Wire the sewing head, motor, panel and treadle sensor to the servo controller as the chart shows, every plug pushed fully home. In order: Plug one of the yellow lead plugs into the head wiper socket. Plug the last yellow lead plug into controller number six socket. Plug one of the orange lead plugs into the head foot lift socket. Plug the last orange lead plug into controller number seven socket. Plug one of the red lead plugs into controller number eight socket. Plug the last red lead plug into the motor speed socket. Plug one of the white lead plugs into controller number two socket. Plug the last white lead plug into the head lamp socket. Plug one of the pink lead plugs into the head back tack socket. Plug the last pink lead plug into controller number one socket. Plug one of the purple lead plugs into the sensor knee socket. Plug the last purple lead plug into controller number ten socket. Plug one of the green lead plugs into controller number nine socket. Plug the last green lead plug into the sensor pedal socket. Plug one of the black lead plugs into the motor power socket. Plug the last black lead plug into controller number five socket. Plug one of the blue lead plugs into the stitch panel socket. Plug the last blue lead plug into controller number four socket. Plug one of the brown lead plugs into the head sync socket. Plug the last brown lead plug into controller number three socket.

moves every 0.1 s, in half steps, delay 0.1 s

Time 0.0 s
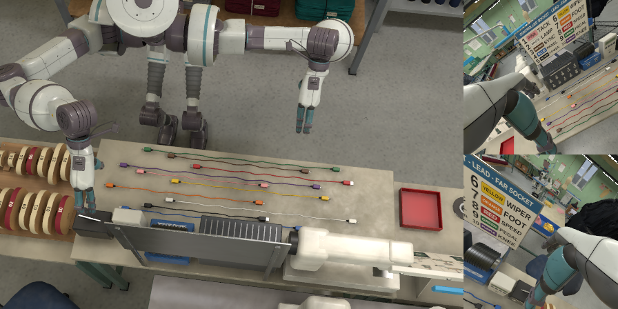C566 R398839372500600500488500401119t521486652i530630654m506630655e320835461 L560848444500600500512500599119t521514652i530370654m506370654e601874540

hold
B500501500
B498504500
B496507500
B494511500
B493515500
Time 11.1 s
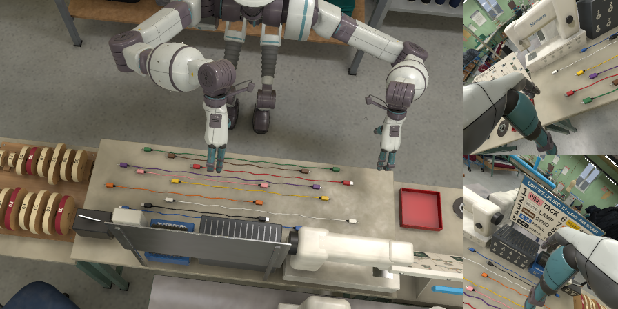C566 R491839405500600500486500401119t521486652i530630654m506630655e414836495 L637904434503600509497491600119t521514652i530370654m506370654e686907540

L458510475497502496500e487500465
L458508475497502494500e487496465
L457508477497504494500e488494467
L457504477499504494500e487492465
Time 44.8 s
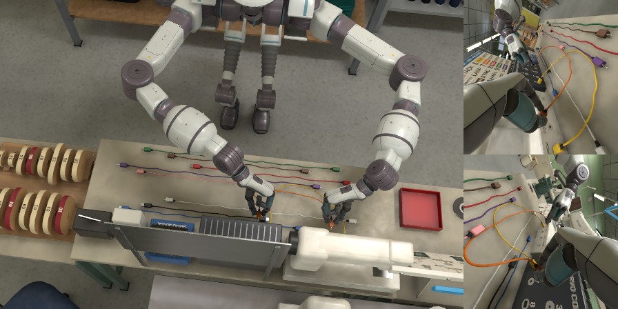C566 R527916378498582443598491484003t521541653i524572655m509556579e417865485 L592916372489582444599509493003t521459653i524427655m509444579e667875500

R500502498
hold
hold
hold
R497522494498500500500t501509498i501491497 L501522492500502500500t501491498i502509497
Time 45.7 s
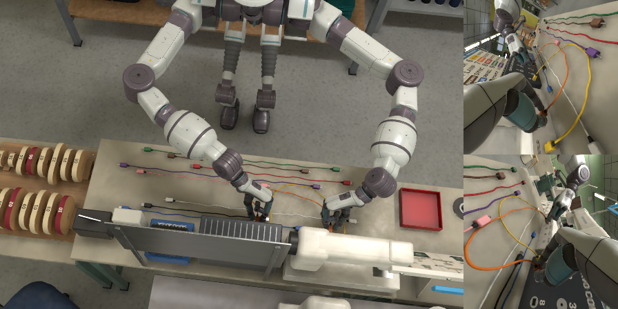C566 R526928375498581442598491483002t520541653i524572655m509556579e418872485 L593928367488583445599508492002t521459653i525427655m509444579e664879496

R496518484i501491497 L500520486e488504487
R499506490 L499506492
L499500496
hold
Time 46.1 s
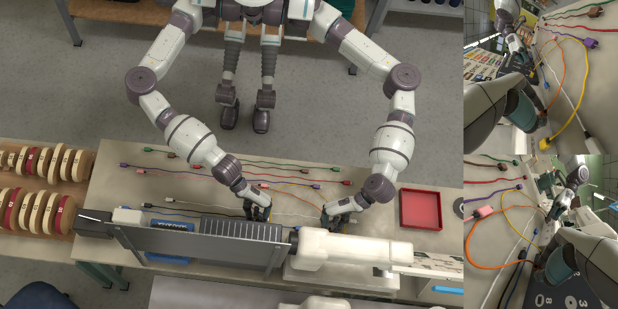C566 R525929373498581441598491483003t520540653i524572655m509556579e419873484 L593929365489583445599508492003t521459653i524428655m509444579e662880494

hold
R500498498500502502500 L500500500500498502500
R499498496502504502500 L499500496500496502500
R501498492 L499500492500496502500
R499500490 L499500490
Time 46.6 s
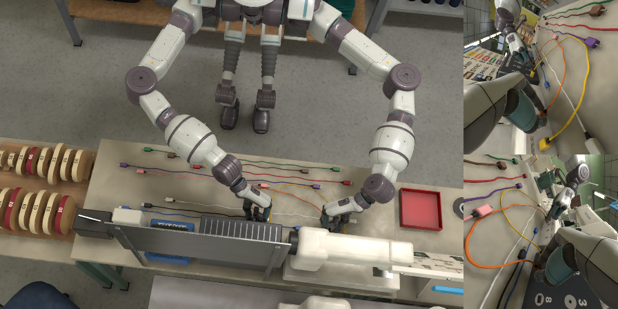C566 R525929372496581442598491481003t520540653i524572655m509556579e420872484 L593929365489583445599509494003t521459653i524428655m509444579e662880494

R498502488 L498502488
R498502488 L500502488
Rt502512497i502490497 Lt501490497i501510497
Rt501514496i502488496 Lt501488497i502511497
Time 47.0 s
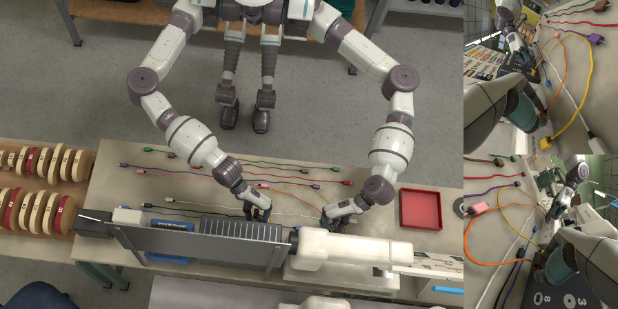C566 R525929371496582442598491481003t521540653i524571655m509556579e421873483 L593929363489583445599510494003t521459653i524428655m509444579e661880493

Rt501516495i502486495 L499504494t501486496i502513496
Rt501518494i502484494 Lt501484496i502516495
Rt502520494i503482494 Lt501482495i502518494
Rt502520493i503482493 Lt501480494i503519493
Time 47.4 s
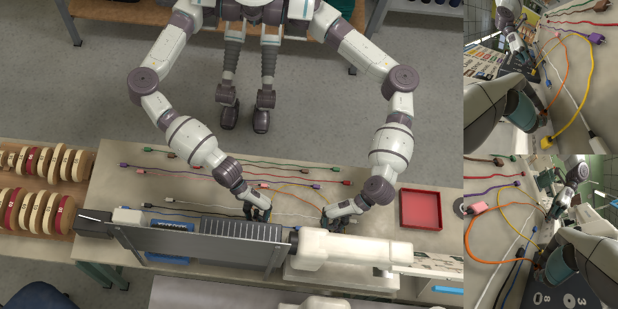C566 R525929371496582442598491481002t521541653i524571655m509556579e421873483 L593929363489583445599510494002t521458653i524428655m509444579e660880493

Rt502523492i504479492 Lt502478492i504521491
R498504488t502524492i504478491 L499506490t502476491i504523490
R496504482i504477491 L498508484500502500500
R497508478500498500500t502524491 L499510478
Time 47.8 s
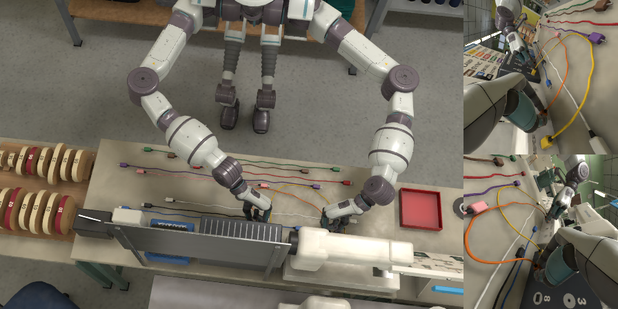C566 R525929370496582442598491481001t521541653i526571655m509556579e422874483 L593929363489583445599510494001t521458653i524428655m509444579e660881492

R497512476 L499514474
R495514478 Li504523491
R496514482
hold
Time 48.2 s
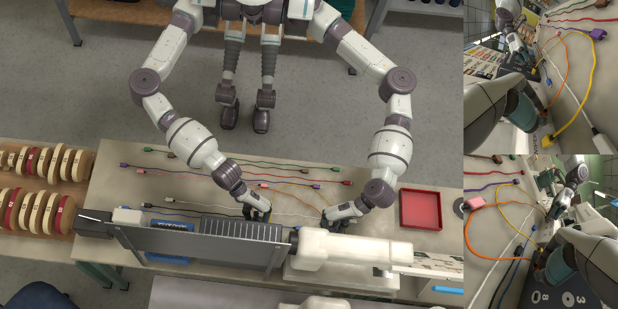C566 R525929369496582442598491482001t522542653i527571655m509556579e423875482 L592929361488583445599510493002t522458653i524429654m509444579e658881490

hold
R498510486t501523493i502478491 Lt502477492i504522491
R499506492t500511497i500489496 L499506494t501489497i502511497
R499500496t500500499i499500500 L500500500t499500500i500500501
R500500498t500499500i500501500 L500500500t500501500i500499500
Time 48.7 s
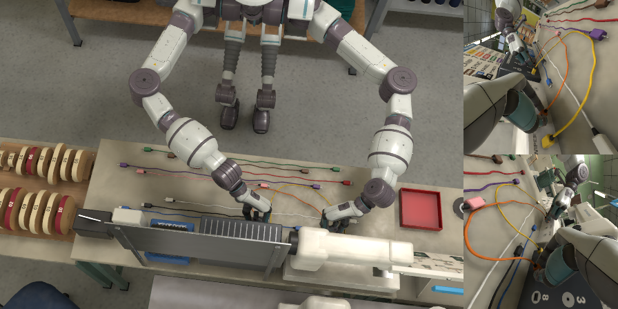C566 R525929368496582442598492482004t522540653i526572655m509556579e422874482 L592929361488583445599510493004t522460653i524427655m509444579e659881491

hold
Ri501500500 Lt500500499i500500499
R498498502t500499500i500501500 L498498502t500501500i499499500
R500486512t500497499i500503499e492482503 L502484512t500502500i499498500e509486507
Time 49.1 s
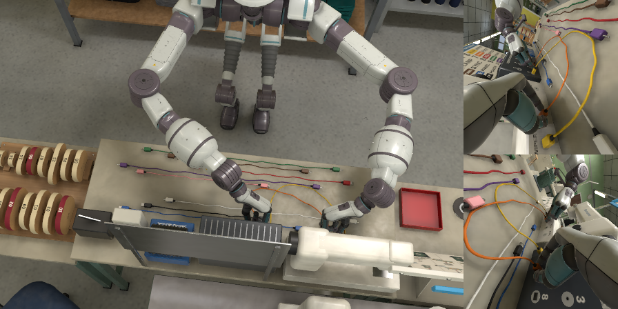C566 R524929368496582442598492482005t522539653i527574655m509556579e422874482 L592929361488583445599510493006t522462653i524426655m509444579e659881491

R499468524 L505466524e521478519
R496444545500506500500t500499500 L511444541500496500500e535470536
R490434564500512500500i498503500m500499505 L514432559500488500500t500499500i500498500m500499504
R479432573500520500500t500501501m500500507 L517432568500478500500t500499500i500497500m500501508
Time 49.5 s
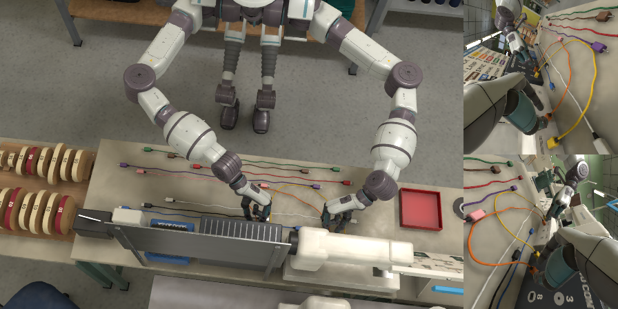C566 R523919376494581442597491478008t521537653i526577654m509555580e416865486 L594919369491582444600509497008t522463653i524424655m509444579e666875498

R470448579500528500500i498502501m499501509 L518444572500470500500m500501505
R461464570500534500500i498500500m499500508 L516460562500466500500m500501508
R457480560502538500500i499500500m500499506 L515476552500464500500e540472559
R456488550502540500500m500499504 L514488545500462500500m499500506
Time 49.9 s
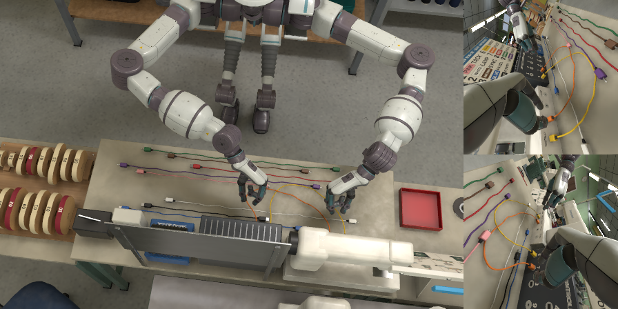C566 R515911391482581445590491457008t521538653i524578655m508555590e406858493 L598911382504582443597509520008t522462653i524422655m509445589e677869513

R456492546500540500500 L513492541500460500500
R455492544500540500500e480486517 L513494541500460500500m500500502
R455496544500540502500m500500501 L513496539500460500500
R455498542500540502500 L513496537500460500500
